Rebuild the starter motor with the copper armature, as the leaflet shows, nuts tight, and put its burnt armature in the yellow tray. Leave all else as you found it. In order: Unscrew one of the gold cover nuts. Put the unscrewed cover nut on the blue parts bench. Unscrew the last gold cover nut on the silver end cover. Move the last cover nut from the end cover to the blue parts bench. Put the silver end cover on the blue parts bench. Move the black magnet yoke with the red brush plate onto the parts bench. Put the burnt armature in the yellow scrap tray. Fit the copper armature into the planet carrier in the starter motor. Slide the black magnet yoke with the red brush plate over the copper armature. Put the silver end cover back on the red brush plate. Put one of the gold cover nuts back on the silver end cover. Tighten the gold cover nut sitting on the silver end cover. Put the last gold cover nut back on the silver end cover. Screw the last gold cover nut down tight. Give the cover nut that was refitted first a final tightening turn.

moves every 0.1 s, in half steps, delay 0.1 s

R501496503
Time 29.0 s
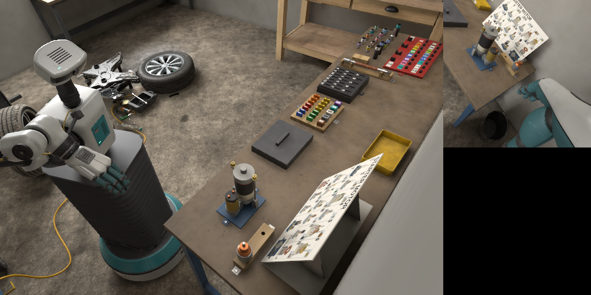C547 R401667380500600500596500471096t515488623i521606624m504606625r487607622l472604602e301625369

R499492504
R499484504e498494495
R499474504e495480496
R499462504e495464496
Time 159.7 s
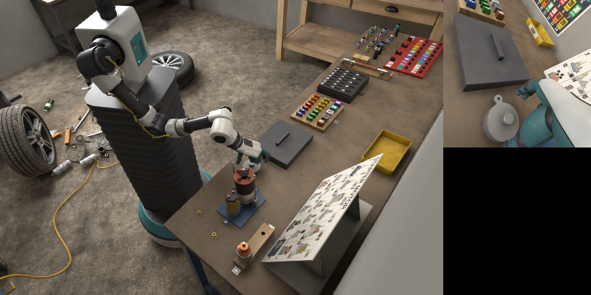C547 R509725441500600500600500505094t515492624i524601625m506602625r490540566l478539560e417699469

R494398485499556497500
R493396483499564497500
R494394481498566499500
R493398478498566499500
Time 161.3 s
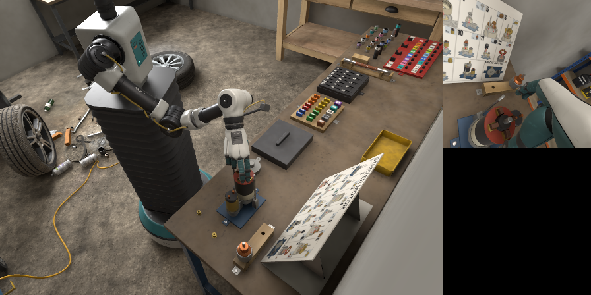C547 R501690403500600495507495400094t515492624i524601625m506602625r490540566l478539560e437684460

hold
R499500502t500501500i500499500m500499500
R500516500t500505500i500495500m500495500
R502534501i500495500
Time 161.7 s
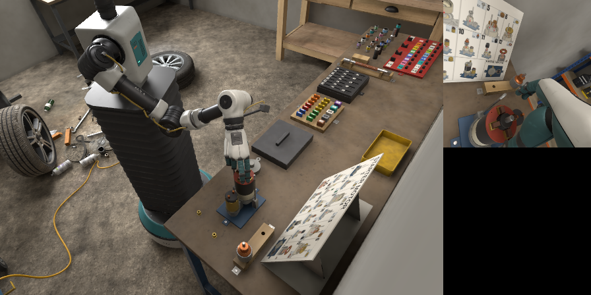C547 R501691403500600495507495400093t515493624i524601625m506602625r490540566l478539560e436684460

R499546502i500498500m501500500
R499548504t500507501i500497501m500496500l500500499
R499546504t500501500i500499500m500499500
R499540504t500508501i500495500m500495500r500500499
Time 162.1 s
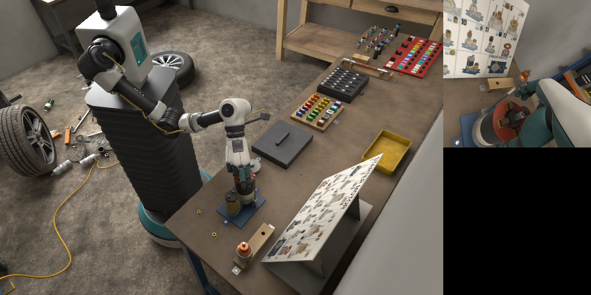C547 R501700403500600495507495400083t515499625i524596626m506598625r490540566l478539560e433687460

R499522504t501516500i500492500m500492500r500500497l501500497
R499506504t500497500i500502500m500499500r500500501l501500501
Rt500492499m500503500
Rt500490499l500500502
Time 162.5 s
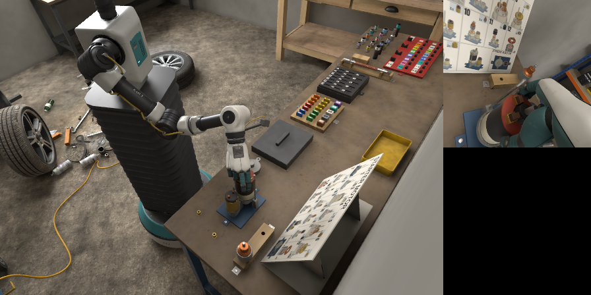C547 R501706403500600495507495400069t515507625i524590626m506591625r491540564l479539558e431689461

Rt500496499
Rt500499500
hold
hold
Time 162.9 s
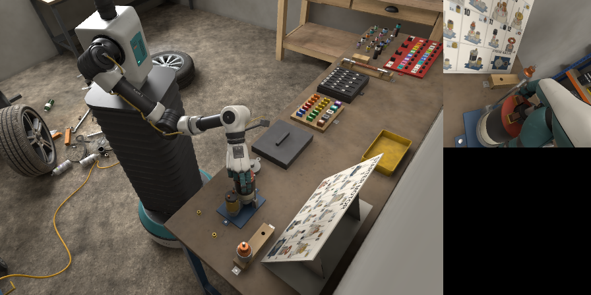C547 R501706403500600495507495400083t515498624i524595626m506595625r490540566l479539560e431689461

Rt500504500i500497500m500495500
hold
Ri500497500m500495500
Rt500503500i500497500m500495500
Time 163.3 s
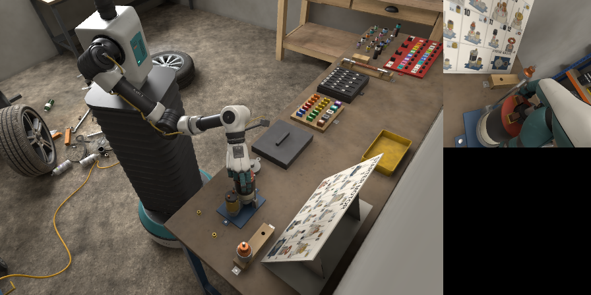C547 R501706403500600495507495400076t515501625i524593626m506592625r490540566l479539560e431689461

Rt500504500i500497500m500495500
Ri500497500m500495500
Rt500503500i500497500m500495500
Rt500503500i500497500m500499500
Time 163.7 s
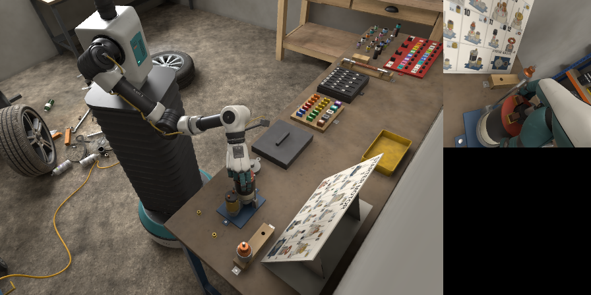C547 R501706403500600495507495400066t515505625i523588626m506585625r490540566l479539560e431689461

Rt500504500i500496500
Rt500499500m500501500
Ri500496500
Ri500501500
Rt501515500i500494500m500493499r500500498l500500499
Rt502531496i499487499m500485497r500500497l500500497
Rt503541491i499480497m500480495l501500497
Rr500500497
Rt503541490i498479497m500478495r500500497l501501497
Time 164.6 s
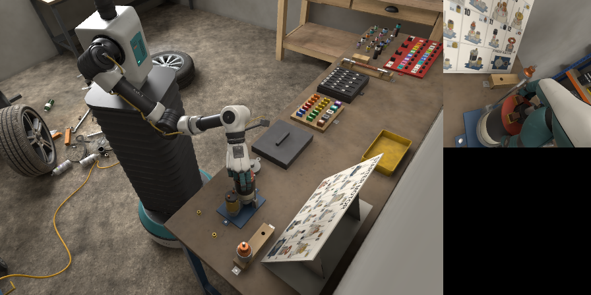C547 R501706403500600495507495400060t515509625i524584625m506585625r491540563l479539557e431689461

hold
Rr499500497l500500498
R499494502r499500497l500500498
R499484502
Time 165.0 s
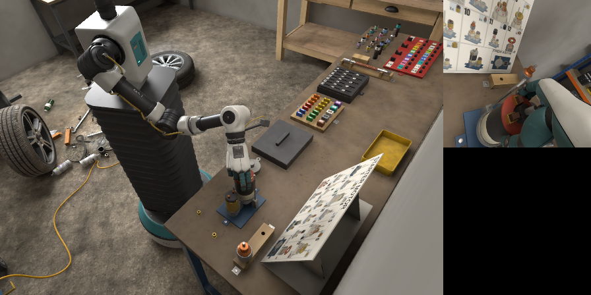C547 R501706403500600495507495400060t515509625i524584625m506584625r490540560l479540554e431689461

R499468502r500501497l500501498
R499444502
R497424503
R497412503t502541490r500501499l500501499
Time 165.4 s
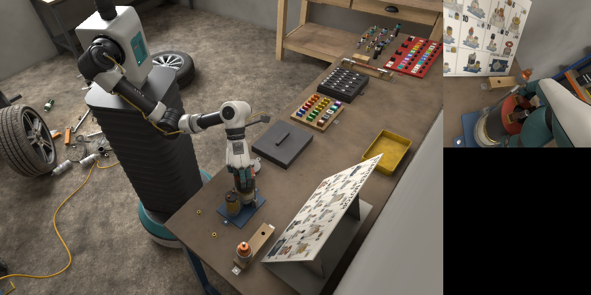C547 R501699403500600495507495400060t516509625i524584625m506584625r490541557l479541552e433688461

R497412503
R499416502
R501418503r500502499
R506420506500498500500
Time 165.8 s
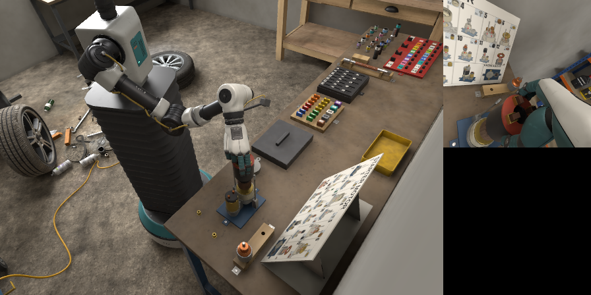C547 R501683403500600495507495400060t515509625i524584625m506584625r490542556l478541551e439682459

R519428513500494500500
R542450525500486500500
R566476536500478500500
R577494541500472500500
